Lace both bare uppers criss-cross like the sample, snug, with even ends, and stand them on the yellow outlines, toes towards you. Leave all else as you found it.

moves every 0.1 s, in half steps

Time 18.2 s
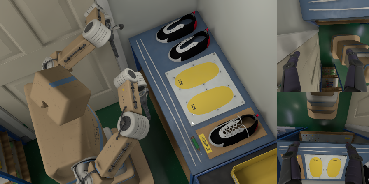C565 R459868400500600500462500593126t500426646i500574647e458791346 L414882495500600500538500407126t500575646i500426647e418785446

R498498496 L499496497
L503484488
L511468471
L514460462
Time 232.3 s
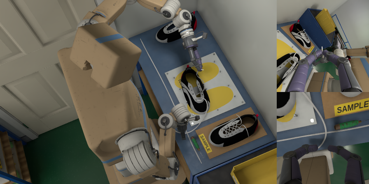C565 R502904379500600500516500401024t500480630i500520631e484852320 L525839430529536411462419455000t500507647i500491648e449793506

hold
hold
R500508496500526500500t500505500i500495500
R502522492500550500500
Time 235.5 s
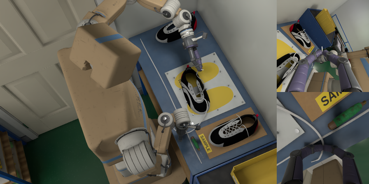C565 R503915378500600500477500403000t500493631i500507632e475854325 L525839430529536411462419455000t500507647i500491648e450793506

Rt500505496i500491494
Ri500490494
hold
Ri500491495
R499500497
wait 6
R499502497
hold
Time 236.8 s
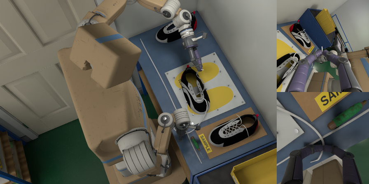C565 R503916378500600500477500403000t500493630i500506630e475854325 L525839430529536411462419455000t500507647i500491648e450793506

hold
R498478496
R498458496503500499500
R518442509515498488500
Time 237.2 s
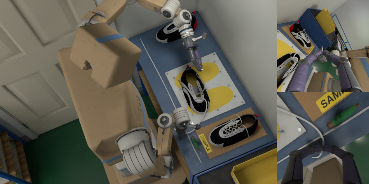C565 R503911378501600501477501403000t500493630i500506631e479853322 L525839430529536411462419455000t500507647i500491648e450793506

R542436523526494476500
R561428535537492462500 L498498496
R565426540543490453500
R567422541542490446500
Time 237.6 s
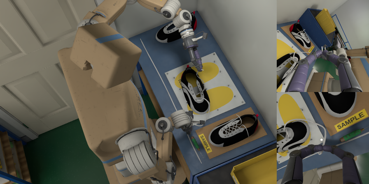C565 R517896386528592527488532406000t500493630i500506631e481853316 L525839430529536411462419455000t500507647i500491648e450793506

R567420541537488443500
R561418538532486444500e434506474
R556414534532480444500e463500454
R552410530534472444500e497494428
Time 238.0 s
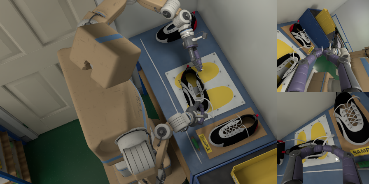C565 R529881393552571547511549413000t500493630i500506631e469855310 L525839430529536411462419455000t500507647i500491648e450793506

R547404526536464445500e534486410
R541396521542454446500e576468394
R536396515545446450500
R522420506536452464500
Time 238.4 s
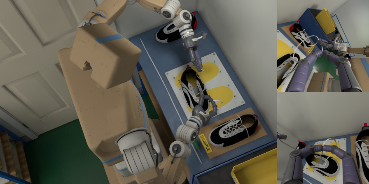C565 R539860399554533577554557438000t500493630i500506631e481849291 L525839430529536411462419454000t500507647i500491648e450793506

R512448500524466477500
R505470499513482487500
hold
hold
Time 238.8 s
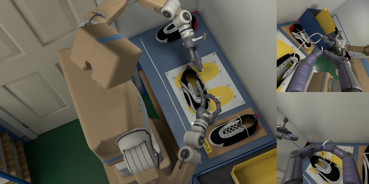C565 R541853399544519588569556453000t500493630i500506631e487845285 L525839429529537411462419454000t500507647i500491648e450793506

hold
hold
hold
L477514476498494499500
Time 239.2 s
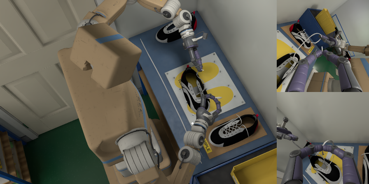C565 R541853399544519588569556453000t500493630i500506631e487845285 L525839429529536412462419454000t500507647i500491648e450793506

L454532453498486496500
L432550430496480495500
L427558425494476494500
L426568422493474500500
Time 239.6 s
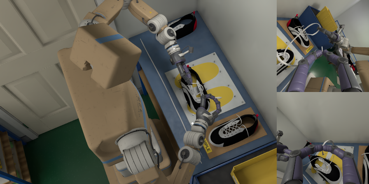C565 R541853399544519588569556453000t500493630i500506631e487845285 L511850415543533416467419452000t500507647i500491648e441803508

L434574427492476505500
L444582438494478513500
L450590444495476520500
L458594451496476526500
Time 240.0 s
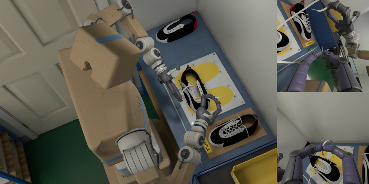C565 R541853399544519588569556453000t500493630i500506631e488845285 L501868403553535422485414451000t500507647i500491648e436819502

L463600454496478530500e495564455
L471596456495478532500
L477590453495478532500
L487578448495478532500
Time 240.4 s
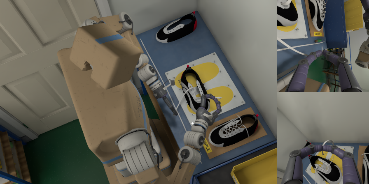C565 R541853399544519588569556453000t500493630i500506631e488845285 L495888394555544429512412454000t500507647i500491648e434833492

L495566443496478530500
L503558438497480528500
L509548440497484524500
L516540444499490513500
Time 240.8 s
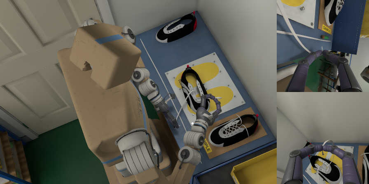C565 R541853399544519588569556453000t500493630i500506631e488845285 L496900382555553435534415460000t500507647i500491648e437842478

L519532446500496504500
L520524451
L520514460i500519491
L511506478t500493495i500512493
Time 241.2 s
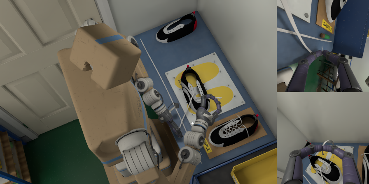C565 R541853399544519588569556453000t500493630i500506631e488845285 L501905372555553435534415460000t500507647i500491648e440845466

Lt500504498i500500497
Lt500512499i500491499
Lt500513500i500489500
Li500489500
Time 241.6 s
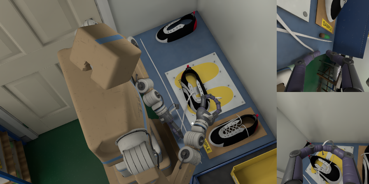C565 R541853399544519588569556453000t500493630i500506631e488845285 L501905372555553435534415460018t500518646i500484647e441846465

Lt500504500i500495500
Lt500500499
Lt500499500
hold
L497496501
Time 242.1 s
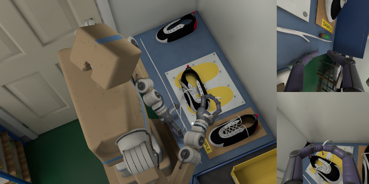C565 R541853399544519588569556453000t500493630i500506631e488845285 L501905372555553435534415460023t500520646i500480647e441846465

L494486499
L488474497
L482456503
L477440519499500502500
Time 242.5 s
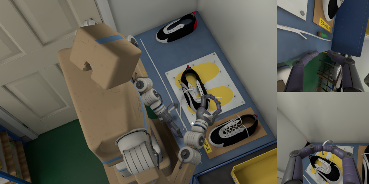C565 R541853399544519588569556453000t500493630i500506631e488845285 L499901372555553435535415460022t500519646i500480647e440845467

L475428553498498508500
L476424581493498515500
L479424595493498519500
L483436588493498519500
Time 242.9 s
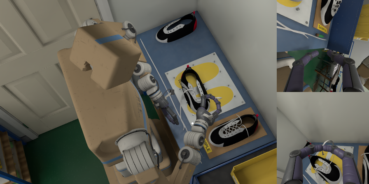C565 R541853399544519588569556453000t500493630i500506631e488845285 L494886386551556435543418462022t500519646i500480647e438837485

L489460557494498513500
hold
L497496501
hold
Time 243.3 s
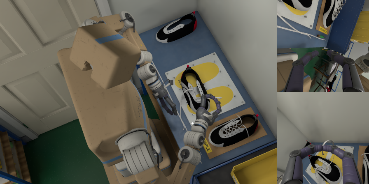C565 R541853399544519588569556453000t500493630i500506631e488845285 L493881393548557434548419465022t500519646i500480647e437831492

R497500501 L501496505495498501500t500499500i500501500
R491506511503498499500 L512492538470484503500t500495498i500506498
R481516524504496498500 L523486573444472503500t500499500i500501500
R471524536505496496500 L532480597428472503500
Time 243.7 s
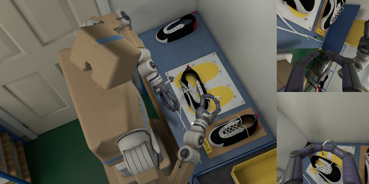C565 R540854400544518588569556455000t500493630i500506631e486846287 L495880398552550430551417479017t500517645i500483646e429831495

R467530543505494496500 L539476606425482503500t500502501
R467534546505494496500 L550474603439506512500
R466538547506492494500 L563474597460528520500
R467536546506492494500 L578480587492534533500
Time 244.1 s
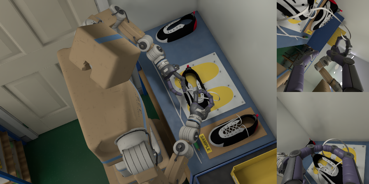C565 R533862411540513591573555460000t500493630i500506631e482850295 L506875420550518415561423519020t500518646i500482646e429827499

R469532540505494496500 L587488577521530539500
R472524530504496498500 L577494559535516535500
R479518520504496498500 L555498541534504525500
R487508511 L525500517520500513500
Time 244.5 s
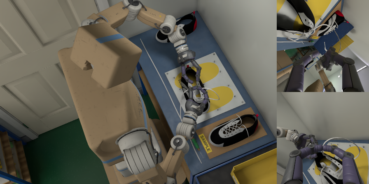C565 R528867418537509593576555464000t500493630i500506631e480852302 L520874432533539414577436501020t500518646i500482646e448814499

L507498504509500505500
hold
hold
L499498497
hold
